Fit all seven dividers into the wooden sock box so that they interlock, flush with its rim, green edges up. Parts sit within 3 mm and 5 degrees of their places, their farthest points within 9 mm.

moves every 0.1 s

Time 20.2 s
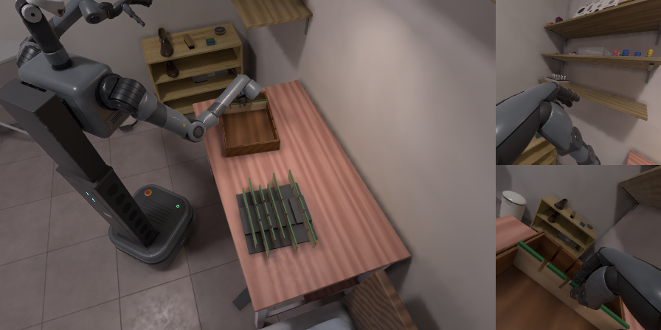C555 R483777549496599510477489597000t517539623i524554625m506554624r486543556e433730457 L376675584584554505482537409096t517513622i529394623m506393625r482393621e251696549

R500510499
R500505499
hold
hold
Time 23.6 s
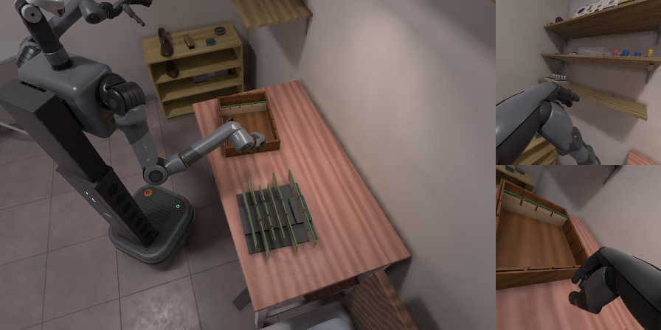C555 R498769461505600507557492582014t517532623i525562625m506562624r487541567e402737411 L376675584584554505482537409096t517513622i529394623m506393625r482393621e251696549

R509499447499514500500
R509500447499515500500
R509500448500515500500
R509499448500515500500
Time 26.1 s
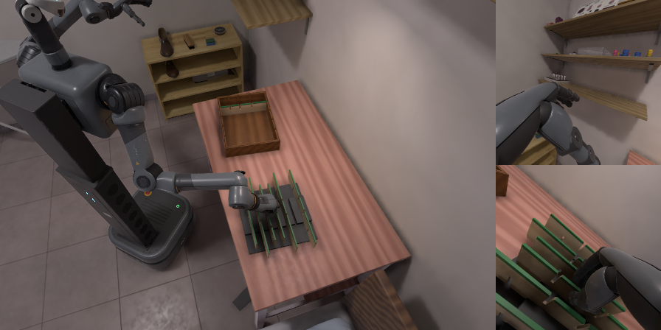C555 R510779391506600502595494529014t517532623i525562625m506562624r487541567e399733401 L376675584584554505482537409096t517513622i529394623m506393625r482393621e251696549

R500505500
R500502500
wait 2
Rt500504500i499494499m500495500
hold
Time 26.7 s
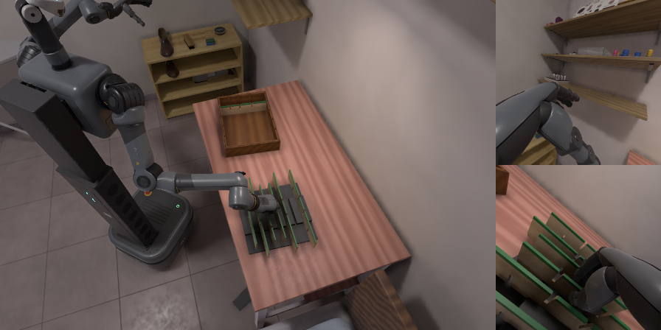C555 R510780391506600502595494529012t517532623i525561625m506561624r487541567e399733401 L376675584584554505482537409096t517513622i529394623m506393625r482393621e251696549

Ri499494500
Rt500504500i500496500m500495500
Ri500496500m500495500
Rt500499500i500499500m500495500
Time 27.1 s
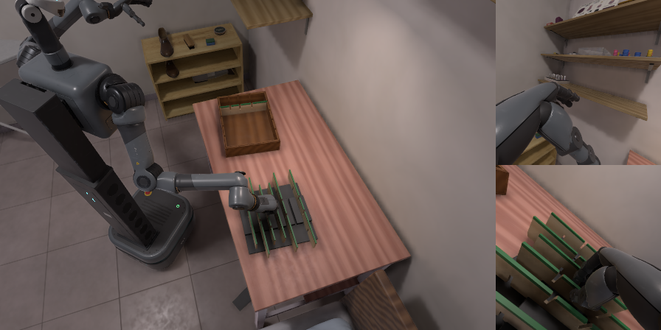C555 R510780391506600501595494529003t517536624i524555625m506555625r487541567e399733401 L376675584584554505482537409096t517513622i529394623m506393625r482393621e251696549

Rt501505499i500496499m500498499
Rt502518493i499491496m500494496r500500497
Rt504530487i499486494m500490493
Rt504531485i499485493m500488492r500500497
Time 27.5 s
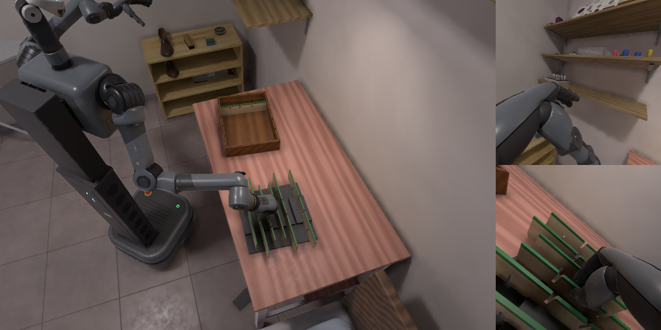C555 R510780391506600501595494529000t516538623i524554624m506553624r487541565e399733401 L376675584584554505482537409096t517513622i529394623m506393625r482393621e251696549

R500495500i499484493m500487493r500500497
R500487500m500487493r500500497
R500475500i499483493r500500497
R499461501t505528486r500500497
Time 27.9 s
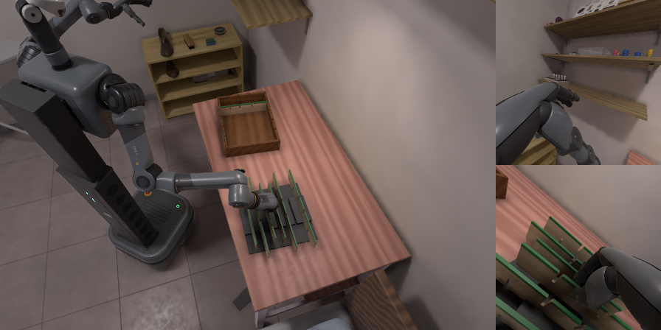C555 R510775391506600501595494529000t516539623i524554625m506554624r487541561e399732400 L376675584584554505482537409096t517513622i529394623m506393625r482393621e251696549

R499456503500501500500
R499459505500502501500r500501497
R498471513500506501500e501502504
R497486525500511500500
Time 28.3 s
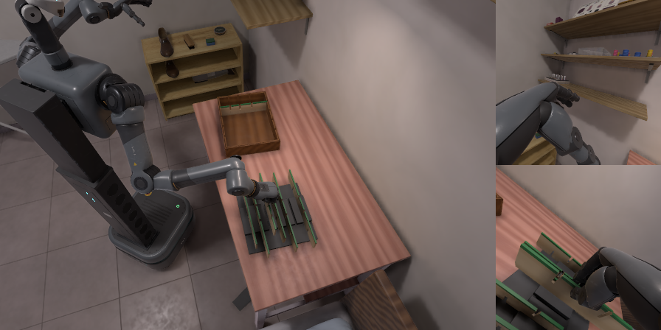C555 R509758394506600501597494524000t516539623i524554625m506554624r487541558e399730398 L376675584584554505482537409096t517513622i529394623m506393625r482393621e251696549

R496496536500514500500i499483492r500501499
R494499541500517500500
R494500543500518500500
R494501544500518500500
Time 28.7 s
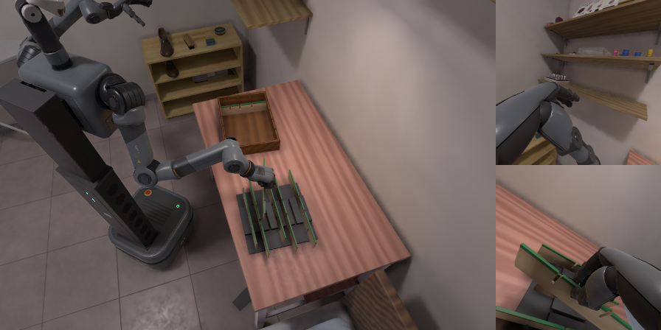C555 R507756411506600500600494500000t516538623i524554625m506554624r486542557e396738410 L376675584584554505482537409096t517513622i529394623m506393625r482393621e251695549

R494501543499519500500
R494501543499519500500
R494500543500518500500
R494500543500518500500e506507528
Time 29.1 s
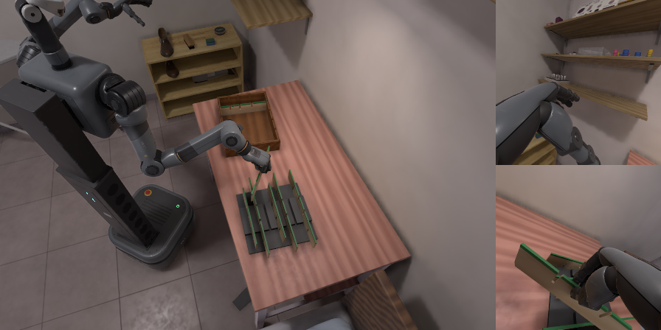C555 R504756430506600498596494471000t516538623i524554625m506554624r486542557e396744426 L376675584584554505482537409096t517513622i529394623m506393625r482393621e251695549

R494500543499518500500e510502512
R494500542499519500500e516498501
R494500541500519500500e522496499
R494501542500518500500e523497510
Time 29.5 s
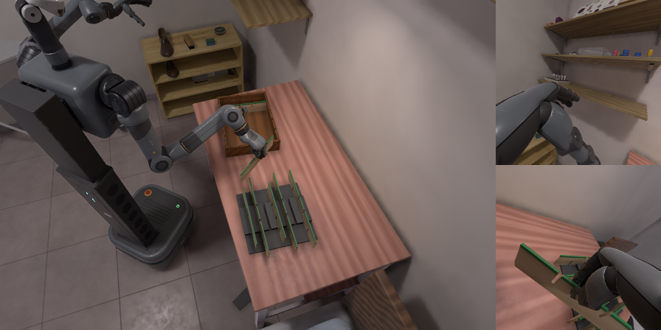C555 R501756449505600496583493445000t516538623i524554625m506554624r486542557e402743429 L376675584584554505482537409096t517513622i529394623m506393625r482393621e251696549

R494501542500518500500e520499527
R494500543500519500500e517500539
R494499543501519500500
R494500543501518500500
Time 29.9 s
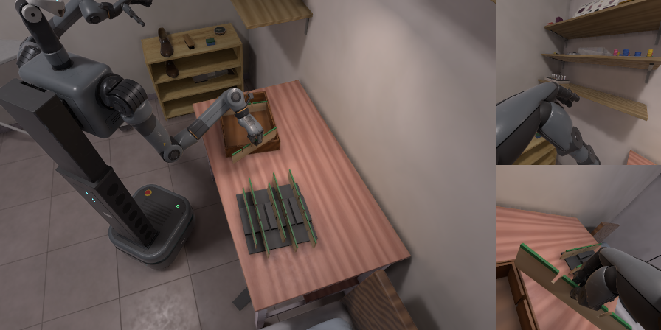C555 R498756468504600495564494424000t516538623i524554625m506554624r486542557e410743444 L376675584584554505482537409096t517513622i529394623m506393625r482393621e251696549

R494500542500518500500
R494500542500518500500
R495500541500518500500e504485553
R495501540500518500500e497481559
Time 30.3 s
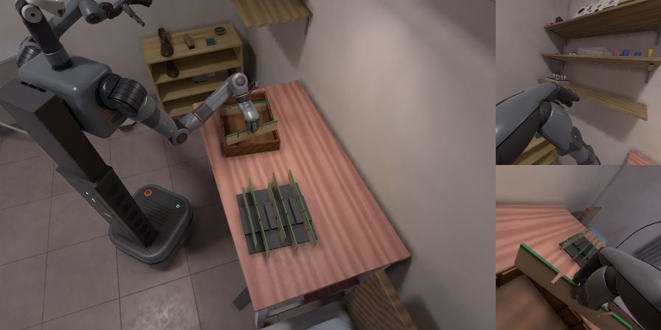C555 R496756487503600494540493409000t516538623i524554625m506554624r486542557e414738465 L376675584584554505482537409096t517513622i529394623m506393625r482393621e251696549

R494503535501514501500e496481549
R495505524500509500500e498487529
R497506512500505500500
R499506503
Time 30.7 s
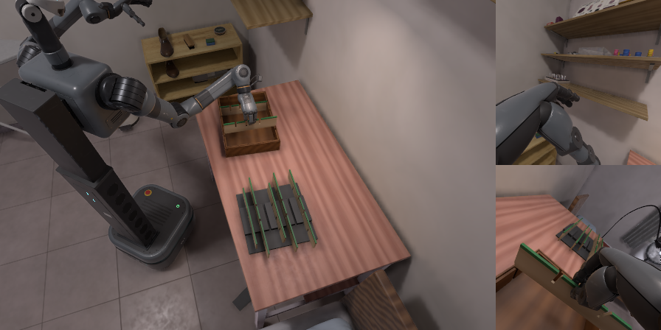C555 R494758498501600494525493404000t516538623i524554625m506554624r486542557e413732480 L376675584584554505482537409096t517513622i529394623m506393625r482393621e251696549

R501504500
R500502500
R500500500
hold
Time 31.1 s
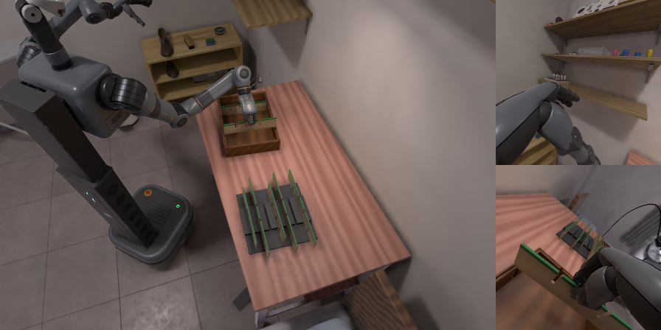C555 R494760498501600494525494403000t516538623i524554625m506554624r486542557e413732480 L376675584584554505482537409096t517513622i529394623m506393625r482393621e251696549

hold
R500500499500501500500
hold
R498503499499502498500
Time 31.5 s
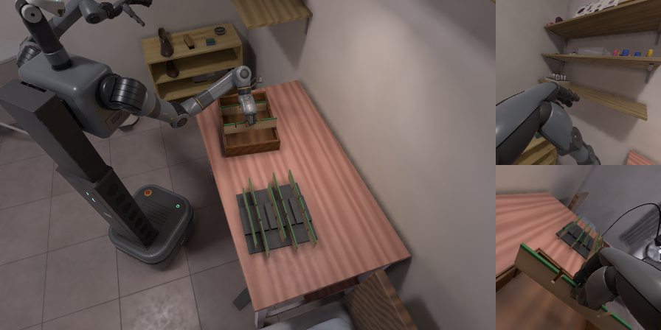C555 R494760498501600494525494403000t516538623i524554625m506554624r486542557e413732480 L376675584584554505482537409096t517513622i529394623m506393625r482393621e251696549

R496506499499504497500
R497507499499503498500
R499506499
R500506499
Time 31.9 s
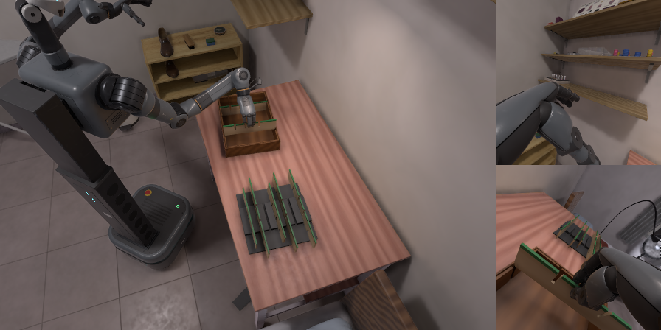C555 R493762498504600492521492403000t516538623i524554625m506554624r486542557e412733480 L376675584584554505482537409096t517513622i529394623m506393625r482393621e251696549

R501506499
R500507500
R500507500
R500505500
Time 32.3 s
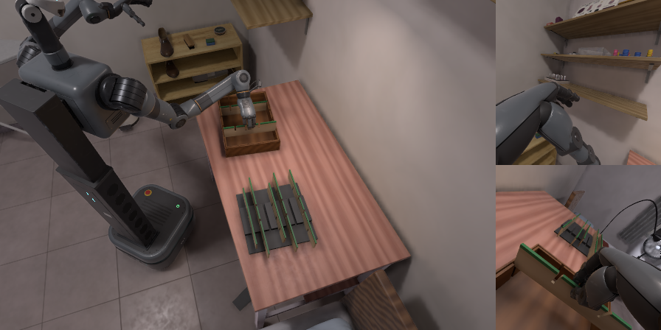C555 R493766498504600492521492403000t516538623i524554625m506554624r486542557e411733480 L376675584584554505482537409096t517513622i529394623m506393625r482393621e251696549

hold
hold
hold
R499504499
R499511499t505528487i499482491
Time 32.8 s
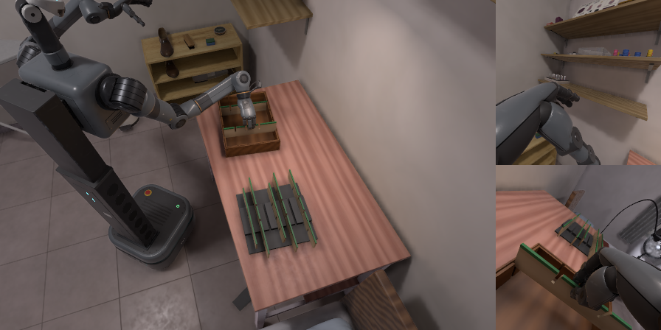C555 R493767497504600492521492403000t516538623i524554625m506554624r486542557e411733479 L376675584584554505482537409096t517513622i529394623m506393625r482393621e251696549

R499517500
R500520500
R500521500
R500520500501499499500
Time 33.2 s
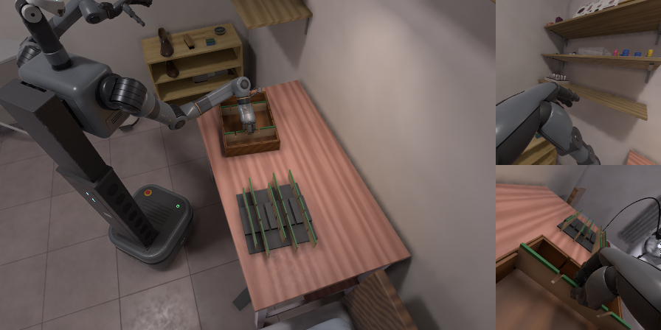C555 R493775497503600492521492403000t516538623i524554624m506553624r486542557e411734479 L376675584584554505482537409096t517513622i529394623m506393625r482393621e251696549

R499515500
R499510499500500500500
R500505499
hold
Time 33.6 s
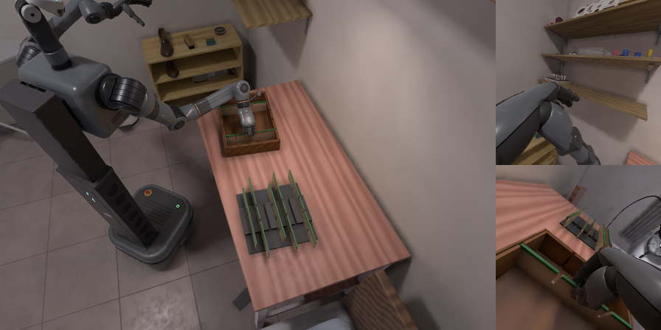C555 R493779498504600493521492403000t516538623i524554624m506553624r486542557e410734478 L376675584584554505482537409096t517513622i529394623m506393625r482393621e251696549

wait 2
Rt502515495i499491497m500493497
R500502500t501500500i500499500m500499500
Rt500499500i500501500m500501500
Rt500499500i500502500m500502500
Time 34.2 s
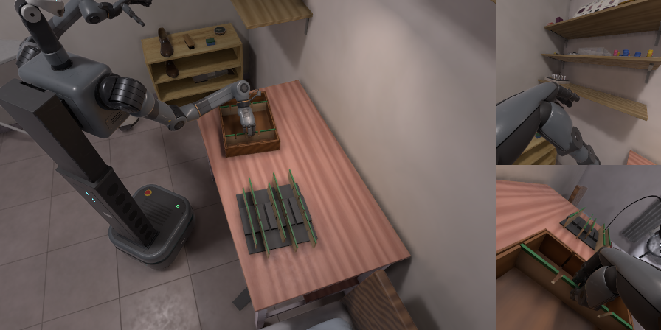C555 R493779498504600493521492403002t516536623i524555625m506554624r486542557e410734478 L376675584584554505482537409096t517513622i529394623m506393625r482393621e251696549

Rt500499499i500502499m500502499
Rt500498500i500503500m500503500
Rt500495500i501506500m500506500r500499504
Rr500499505
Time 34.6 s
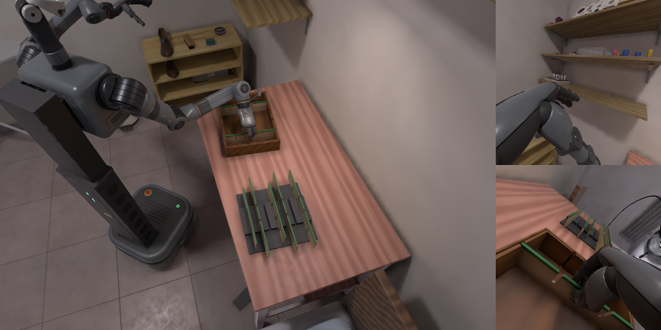C555 R493780498504600493521492403007t516534623i525558625m506558624r487542558e410734478 L376675584584554505482537409096t517513622i529394623m506393625r482393621e251696549

R499495500t500498501i500503500r500499505
R500487500i500501500r500499505
R502479497500499500500r500499505
R504472493500496500500
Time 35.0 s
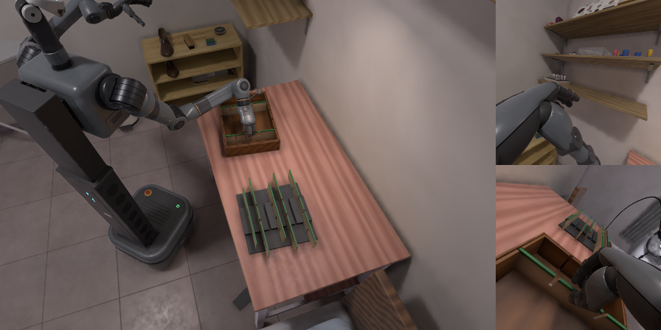C555 R493775497504600493522492403013t516532624i525562625m506561624r487540564e410734478 L376675584584554505482537409096t517513622i529394623m506393625r482393621e251696549

R508476485500492500500
R514488474500488500500
R519497466500484501500
R521499462500482501500
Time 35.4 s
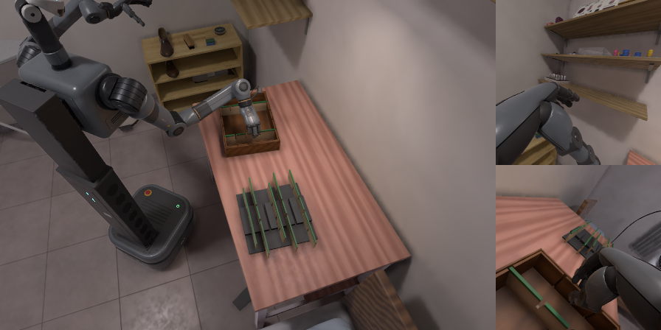C555 R499768487505600494539492408013t516532624i525562625m506561624r487540566e410738470 L376675584584554505482537409096t517513622i529394623m506393625r482393621e251696549

R521499461500482500500
R521500461500482500500
R521500461500481500500e502507464
R521499460500481500500e506505452
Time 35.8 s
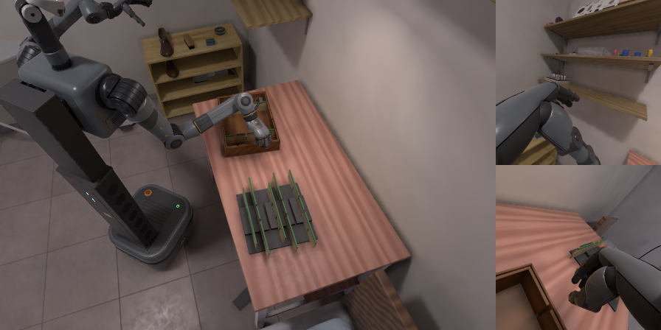C555 R509769470506600495563493423013t516532624i525562625m506561624r487540566e410742455 L376675584584554505482537409096t517513622i529394623m506393625r482393621e251696549

R521499460500482500500e508501448
R521500461500482501500e506499456
R521499461500481500500
R521499461500481500500
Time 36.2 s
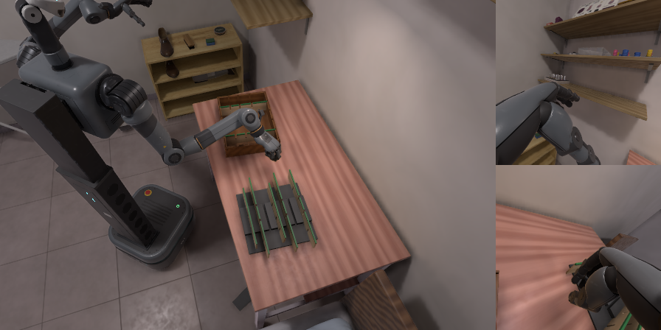C555 R518769452506600496583493444013t516532624i525562625m506562624r487540566e413742436 L376675584584554505482537409096t517513622i529394623m506393625r482393621e251696549

R521499461501482500500
R521499461501482500500
R521499460500482500500
R521500460500482500500
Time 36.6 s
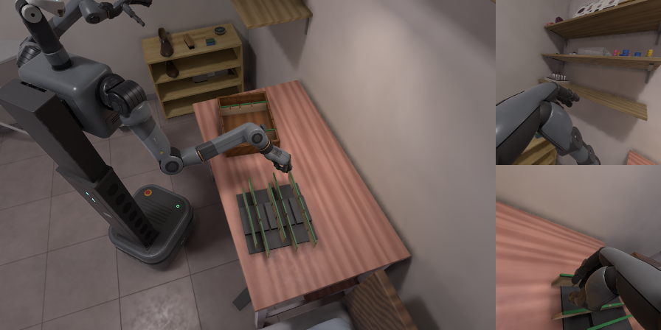C555 R528768435506600498595493470013t516532624i525562625m506562624r487540566e416738422 L376675584584554505482537409096t517513622i529394623m506393625r482393621e251696549

R521500460500482500500
R521499460500482500500
R521499461500482500500
R521499461500481500500
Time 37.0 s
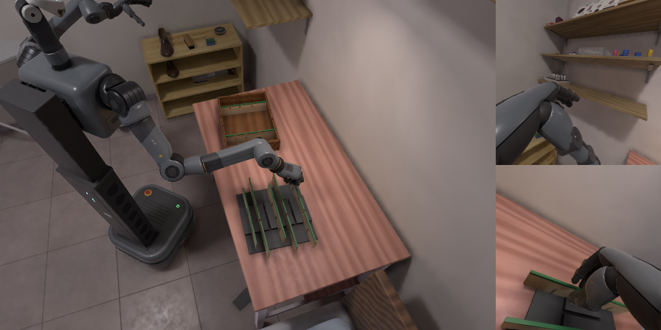C555 R537768418506600500600494498013t516532624i525562625m506562624r487540566e422730409 L376675584584554505482537409096t517513622i529394623m506393625r482393621e251696549

R521500461500482500500
R520501462500483500500
R516503469500486500500
R511508479500490500500
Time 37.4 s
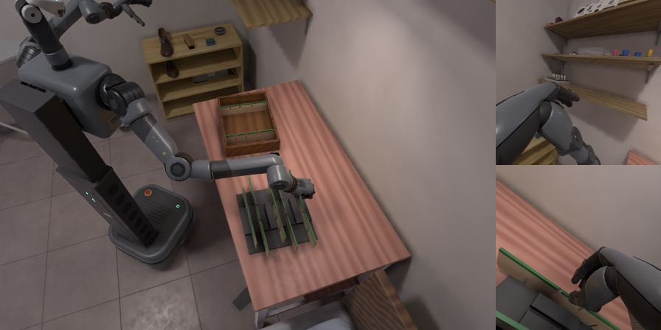C555 R546769402506600501597494524013t516532624i525562625m506562624r487540566e432717403 L376675584584554505482537409096t517513622i529394623m506393625r482393621e251696549

R506510488500494500500
R502509496
R500506500
hold
